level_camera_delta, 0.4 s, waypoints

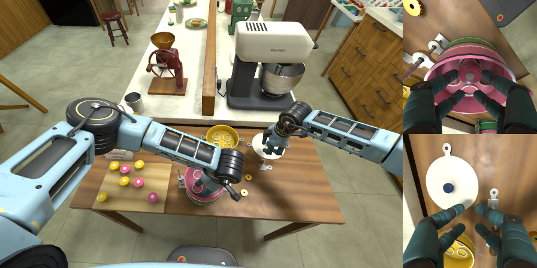R 273 584 381, 1 99 17, -7 17 -98, 15, tips 19 -16 131, 19 16 131, -19 16 131, -19 -16 131. L 26 588 234, -19 96 20, -74 0 -67, 33, tips 19 25 131, 19 -25 131, -19 -16 129, -19 14 129. Base. Head 4 53. Camera 684, 0 80 60, 100 0 0

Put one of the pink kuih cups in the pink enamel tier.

Rt500500500i500501500m500500500r500500500 L501502500500500500514t500508500i500493499m500488501r500513501 E500500
